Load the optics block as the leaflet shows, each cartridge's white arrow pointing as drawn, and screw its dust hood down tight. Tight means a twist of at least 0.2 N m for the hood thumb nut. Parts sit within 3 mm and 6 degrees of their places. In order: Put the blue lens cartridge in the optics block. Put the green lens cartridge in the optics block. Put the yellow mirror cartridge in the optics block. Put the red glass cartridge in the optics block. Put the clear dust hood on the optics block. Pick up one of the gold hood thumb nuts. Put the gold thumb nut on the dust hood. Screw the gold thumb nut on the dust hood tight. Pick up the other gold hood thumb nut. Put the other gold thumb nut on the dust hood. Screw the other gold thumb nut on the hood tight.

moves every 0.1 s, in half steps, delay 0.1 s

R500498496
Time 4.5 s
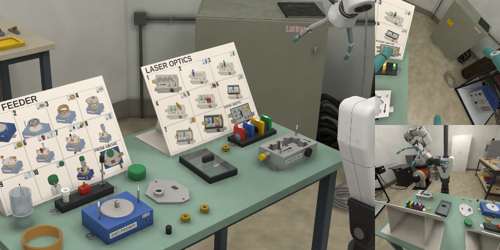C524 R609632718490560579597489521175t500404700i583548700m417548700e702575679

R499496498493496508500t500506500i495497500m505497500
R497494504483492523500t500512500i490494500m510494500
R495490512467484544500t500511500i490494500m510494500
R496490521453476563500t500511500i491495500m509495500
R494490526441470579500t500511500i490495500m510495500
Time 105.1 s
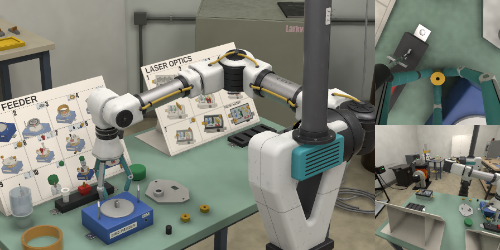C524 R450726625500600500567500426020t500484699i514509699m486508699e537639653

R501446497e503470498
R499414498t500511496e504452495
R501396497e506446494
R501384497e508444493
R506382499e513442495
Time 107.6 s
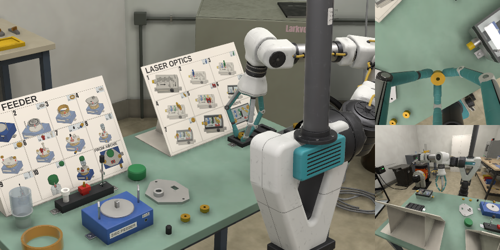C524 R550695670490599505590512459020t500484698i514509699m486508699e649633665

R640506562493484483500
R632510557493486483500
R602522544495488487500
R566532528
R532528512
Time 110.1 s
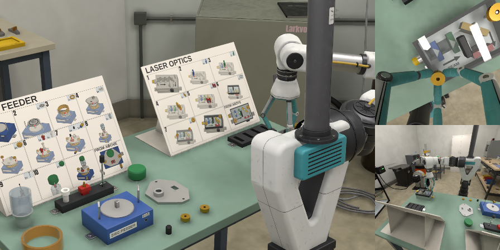C524 R576705682500600500595500468020t500484698i514509699m486509699e664642656

hold
R498494497
R498488497
R498480497
hold
hold
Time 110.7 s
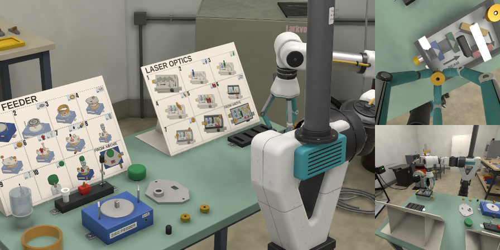C524 R576703681500600500595500468020t500484698i514509699m486509699e664641656

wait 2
R499496498
R499500498
R500504500
R501508497
R501510497
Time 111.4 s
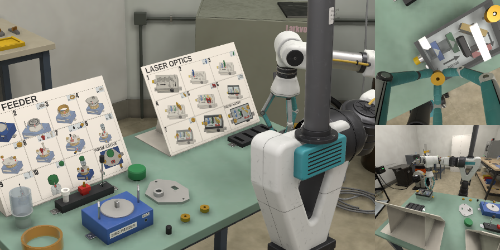C524 R576703682500600500595500468020t500484698i514509699m486509699e664642656

R501512497
R500512496
R500512496
R499496498
hold
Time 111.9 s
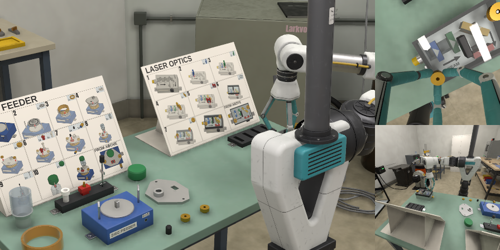C524 R576706681500600500595500468020t500484698i514509699m486508699e664642656

hold
hold
hold
hold
R499486498
R499478498
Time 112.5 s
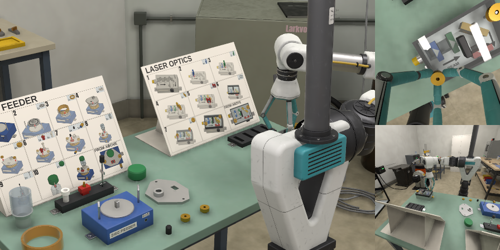C524 R576705682500600500595500468020t500484698i514509699m485509699e664642656

hold
hold
R500494496
hold
hold
R498500497
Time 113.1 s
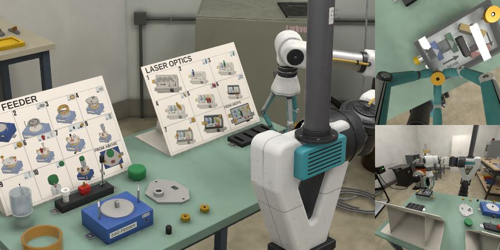C524 R576702682500600500595500468020t500484698i514508699m486508699e664641656

R498504497
R500508496
R501510497
R501510497
R501512497
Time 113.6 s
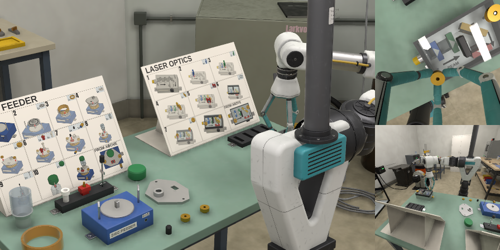C524 R576704682500600500595500468020t500484698i514508699m486508699e664642656

R500512496
R500512496499500498500
R499492498500500500500t500510497i483489493m517492494
hold
hold
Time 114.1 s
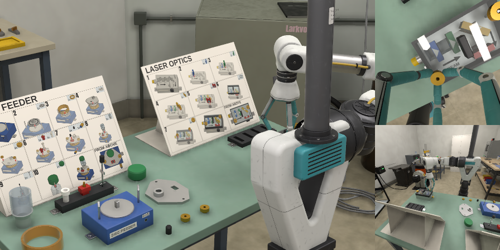C524 R576705682500600500595500468020t500484699i514508699m486509699e664642656

hold
hold
hold
R498488497
R498482497
R498482497
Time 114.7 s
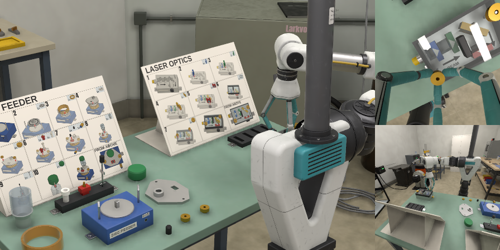C524 R576704682500600500595500468020t500484699i514508699m486509699e664642656

hold
hold
hold
hold
R501500497i482491492m516490494
R503504496
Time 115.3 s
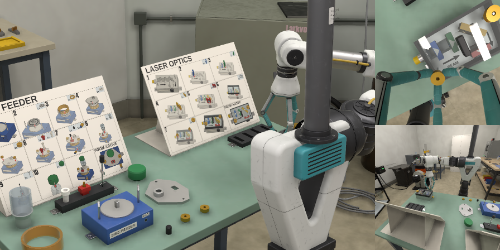C524 R576703682500600500595500468020t500484699i514508699m486509699e663642656

R503508496
R500508496
R500508496i484490494m518492494
R500508496
R501508497
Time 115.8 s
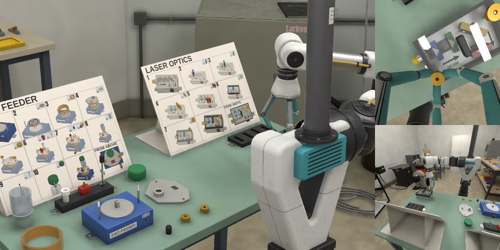C524 R576705681500600500595500468020t500484699i513508698m485508699e664642656

R501508497
R499508498
R499508498
R498504497500500500500
hold
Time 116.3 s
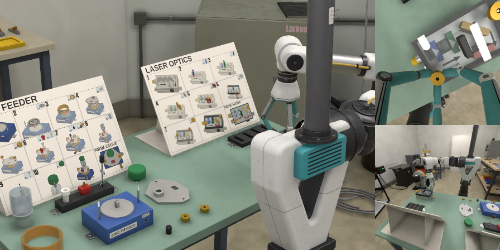C524 R577707681500600500595500468020t500484699i514508699m485508699e664643656

hold
R499498498500520500500t500511497i483489493m518491493
R499498498500542500500i482488492m519491492
R499498498500580500500
R499498498500610500500
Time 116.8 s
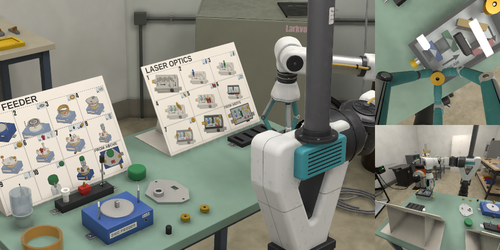C524 R577707681500600500587500451020t500484699i515507699m487509699e664643656

R499498498500630500500t500512496i480491492m517489493
R499498498500640500500
R499496498502644499500e504498500
R501496497501644497500
R499496498499644498500
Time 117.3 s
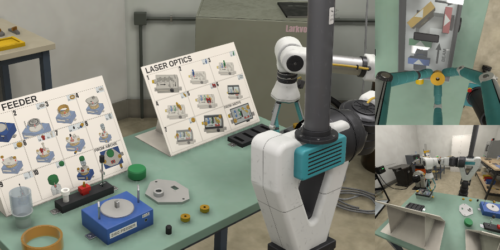C524 R577707681500600500511500401020t500484699i514508699m486509699e664643656

R499498498500644500500
R501498497500646500500
R501496497502646499500
R499496498502646499500e503496498
R499496498502644499500m517488493
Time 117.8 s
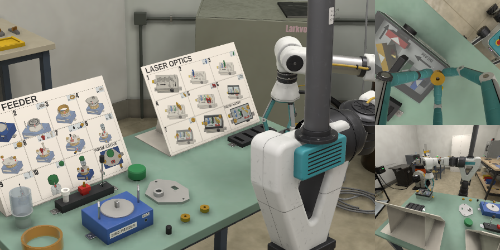C524 R577707681500600500422500438020t500484699i515508699m486509699e664643656

R498496497500644500500
R499498498500644500500
R499496498500644500500
R501496497500644500500
R501496497502646499500
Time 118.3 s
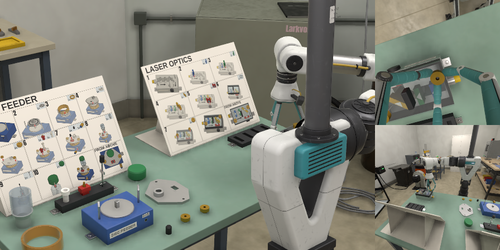C524 R577707681500600500405500533020t500484699i515508699m486508699e664643656

R501496497502646499500
R499496498502646499500
R499496498500644500500
R499496498500644500500
R499496498500644500500i480492492m516489493
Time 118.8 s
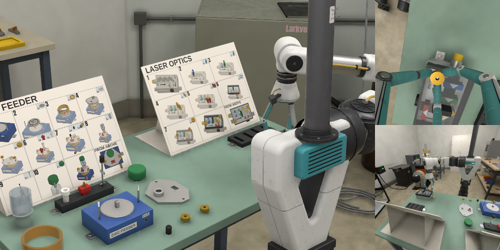C524 R577707681500600499477501597020t500483699i514507699m486508699e664644656

R500496496502646499500
R500496496502646499500m517490493
R500496496502644499500i481491493
R501496497500644500500
R501496497500644500500
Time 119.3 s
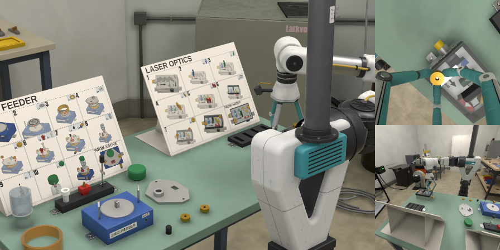C524 R577707681500600500563500578020t500483699i514508698m486507699e664644656

R499496498502638499500
R498496497502600499500
R498496497502558499500
hold
hold
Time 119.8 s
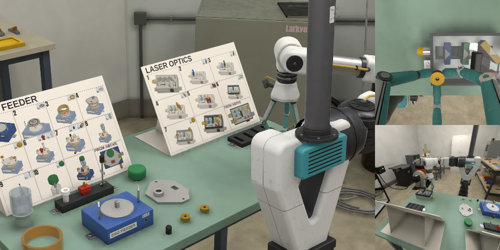C524 R577707681500600500599500515020t500483699i514508698m485508699e664645656

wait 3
Ri482490493m518490493
Re503514496
hold
Re503520498
hold
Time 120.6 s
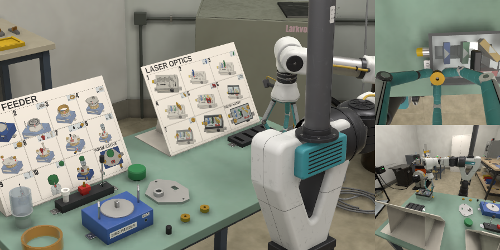C524 R577707681500600500599500514020t500483699i514508699m485508699e664646656

Re499522498
R499496498500498500500t500510497i485492494m515492494
R499496498500492500500t500504499i494497498m506497498
R499496498500482500500t500499500i501500500m499500500
R499496498500446500500t500499500i501500500m499501500
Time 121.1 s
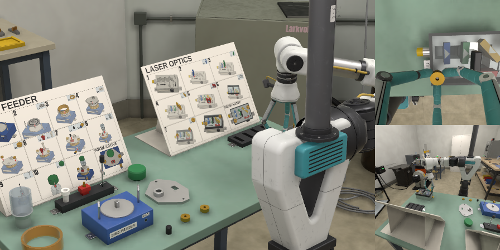C524 R577707681500600500599500517021t500483699i514509699m485508699e663649657

R500496496500408500500t500498500i502500500m499501500
R500498496500378500500t500498500i502501500m499501500
R500498496500366500500t500497500i502501500m499502500
R501498497500360500500i502501500m498502500
R501498497500358500500t500498500i503501500
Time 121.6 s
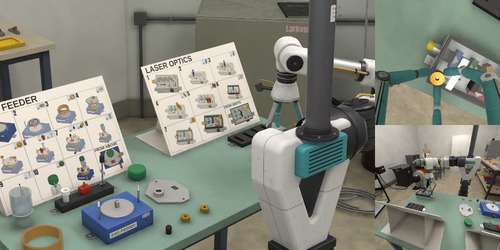C524 R576707681500600500566500575028t500479699i517510699m482510699e663650657

R501498497498358501500i502501500
R498496497498358501500t500499500m499501500
R498496497500358500500
R498496497500358500500i501501500
R501498497500358500500
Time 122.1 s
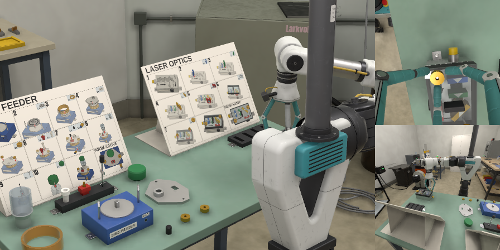C524 R576707681500600500473500596033t500477699i519511699m480512699e663650657

R501498497500358500500
R499498498500358500500
R498498497500358500500
R498498497500358500500
R499496498500358500500
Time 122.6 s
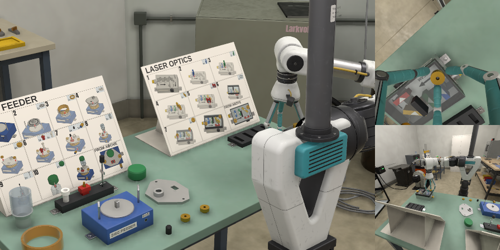C524 R577707681500600500405500530034t500477699i520512699m480512699e663651657

R501496497500358500500
R501496497500358500500
R500498496500358500500e507494496
R498498497500358500500
R498498497500358500500
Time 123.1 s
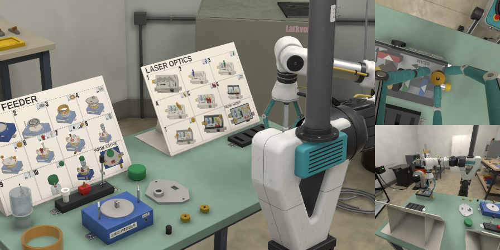C524 R577707681500600500422500437034t500477699i520512699m480512699e663651657

R499496498500358500500
R501496497500358500500
R501496497500358500500
R498498497500358500500
R498498497500358500500
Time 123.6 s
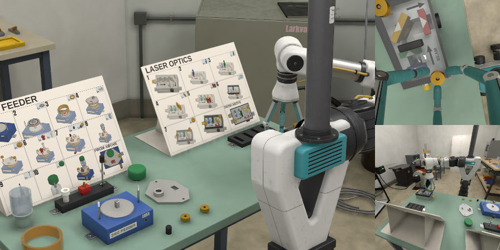C524 R577707681500600500510500400034t500477699i520512699m480512699e663651657

R498498497500358500500
R501498497500360500500
R501498497500378500500e504494495
R499496498500398500500
R498496497500416500500
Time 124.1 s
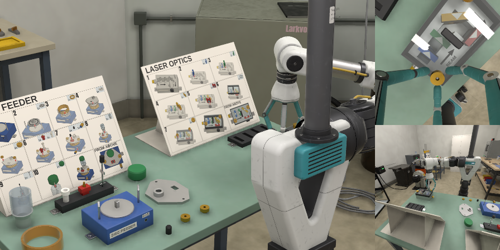C524 R577707681501600500586499449034t500477699i520512699m480512699e663651657

R498498497500428500500
R500498496500450500500e501510497
hold
hold
hold
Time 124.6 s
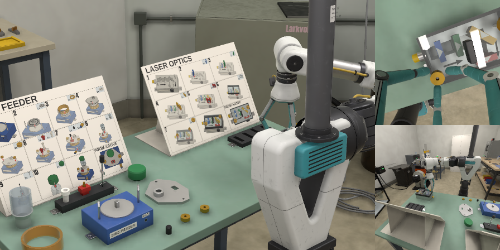C524 R577707681500600500599500485034t500477699i520512699m480512699e663652657

hold
hold
R499498498500506500500t500504500i496498500m504498500
R499498498500516500500t500509500i492495500
R499498498500528500500t500503500i497498500m504498500
R499498498500544500500t500498500i497498500m504498500
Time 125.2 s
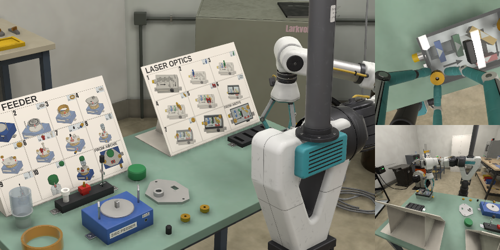C524 R577707681500600500598500482024t500482699i516509699m483510699e663652657

R501498497500576500500t500498500i501500500m504497500
R498498497500608500500t500503500i497499499m503498499
R498496497500632500500t500509498i491495497m509494496
R498496497502644499500t500513496i484491494m515490493
R499496498502648499500t500510497i487493495m511491495
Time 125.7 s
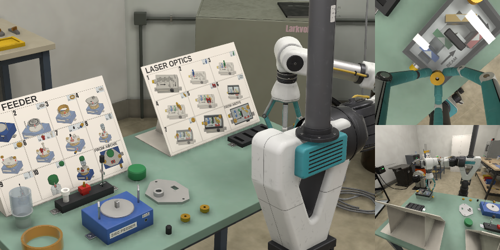C524 R577707681500600499569499427021t500483699i515508699m486510699e663653657

R499496498502648499500t500511497i485493495m512490495
R499496498502648499500t500512496i483492494m514489494
R499496498500648500500t500513495i481491493m516488493
R499496498500648500500e507492496
R499496498500648500500t500510497i484492494m513489494
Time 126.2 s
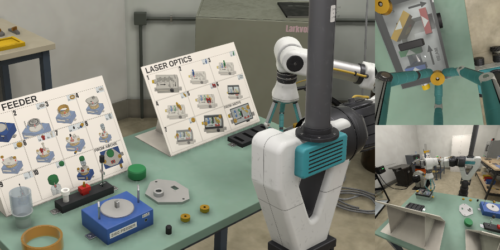C524 R577707681500600500483500401020t500484698i514508699m487510699e663653657

R498496497502648499500t500512496i482491493m515488493
R499496498502648499500i481490493m516487493
R499496498502648499500t500513496
R499496498500650500500
R499496498500650500500
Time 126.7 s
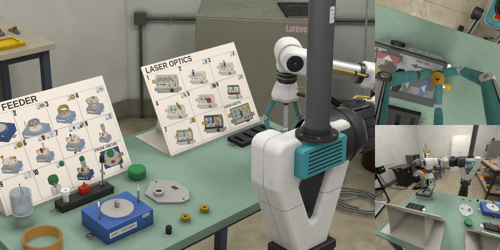C524 R577707681500600500404500473020t500484698i515508699m487510699e663652657

R499496498500650500500
R501496497502648499500
R501496497502648499500
R501494497502648499500e507492496
R499494498500648500500i480492493m515489494
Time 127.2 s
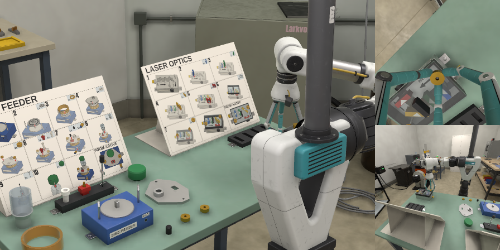C524 R577707681500600500428500569020t500483699i514508699m487509699e663652657

R499494498500648500500
R501496497500648500500
R501496497502648499500
R501496497502650499500
R501496497502650499500
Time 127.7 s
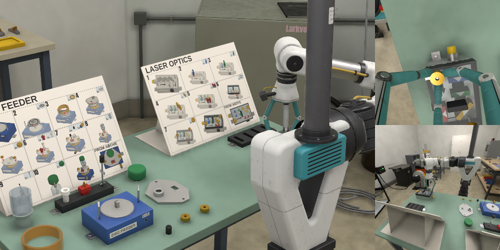C524 R576707681500600500522500597020t500483699i514508699m486509699e663652657

R501494497500648500500
R501494497500648500500
R501494497500640500500
R500496496502602499500t500511497i485492494m514491495
R500496496502558499500t500509498i488494496m511493496
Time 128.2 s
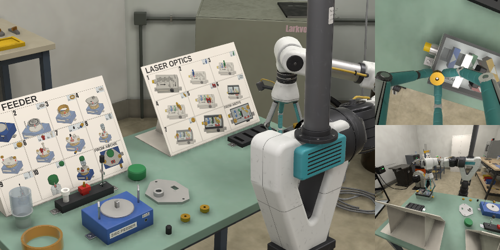C524 R577707681500600499594500533020t500483699i513508699m486509699e663652657

hold
R498496497500508500500t500509497
Ri487494495
hold
hold
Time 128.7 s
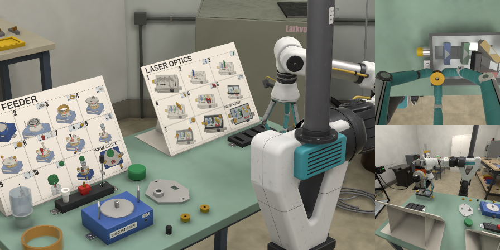C524 R577707681500600500599500516021t500483699i514508699m486510699e663652657

hold
hold
R498494497
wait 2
R500494496500492500500t500504499i493497498m506496498e504490495
R500494496500478500500t500499500i500499500m500499500
R500494496500442500500i501500500m499500500
R500496496500406500500t500499500i501500500m499501500
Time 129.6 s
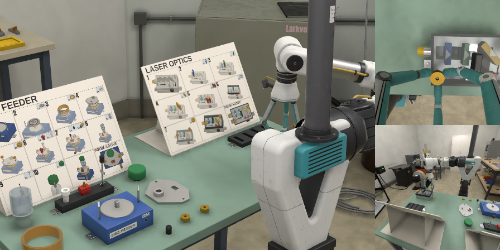C524 R577707681500600500596500527024t500482699i515509699m485510700e663651657

R498496497500378500500t500498500i501501500m499502500
R499498498500364500500t500497500i502501500m498502500
R499498498498360501500t500497500i503501500m498501500
R499498498498358501500i503501500m497501500
R499498498498358501500t500499500m498500500
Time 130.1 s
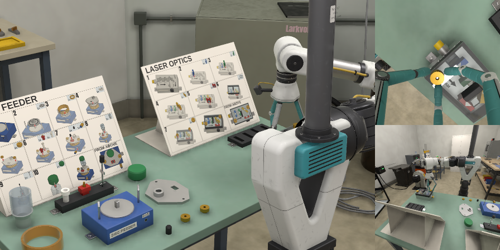C524 R576707681500600499538500593031t500478699i519511700m482512700e662652657

R498498497500358500500i501501500m498500500
R500498496501358502500
R500498496501358502500t500499501
R501496497500358500500i501500500
R499496498500358500500e503494498
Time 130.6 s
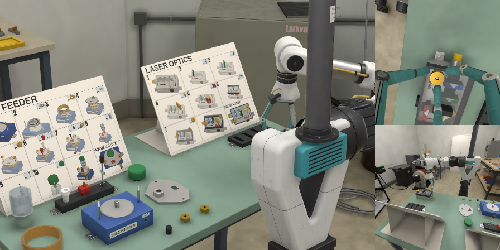C524 R577707681500600500443500582034t500477700i520512700m480512700e663652657

R499498498500358500500
R499498498500358500500
R500498496500358500500
R500496496500358500500
R498496497500358500500
